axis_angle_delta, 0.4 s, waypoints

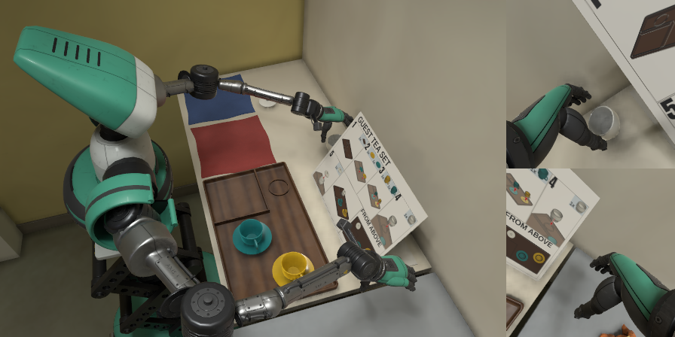R 580 -412 170, 1 1 -100, 100 0 1, 90, tips 15 -6 124, 21 99 126, 4 99 125, -13 99 122, -28 100 105. L 719 192 84, 20 0 -98, -98 -1 -20, 90, tips 15 6 124, 21 -99 126, 4 -99 125, -13 -100 122, -28 -100 105. Base. Camera 193 -795 1142, 13 65 -75, 96 -26 -5

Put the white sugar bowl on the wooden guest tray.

right position: 0.0 0.0 0.0; gripper: 9.0; thumb: 0.0 0.0 0.0; index: 0.0 0.1 0.0; middle: 0.0 0.0 0.0; ring: 0.0 0.0 0.0; little: 0.0 0.0 0.0
left position: 0.2 -0.3 -4.6; rotation: 0.20 0.07 -0.98 0.1; gripper: 9.5; thumb: 0.0 0.2 0.0; index: 0.0 -0.3 0.0; middle: 0.0 -0.3 0.0; ring: 0.0 -0.3 0.0; little: 0.0 -0.2 -0.1
base: 0.0 0.0 0.0
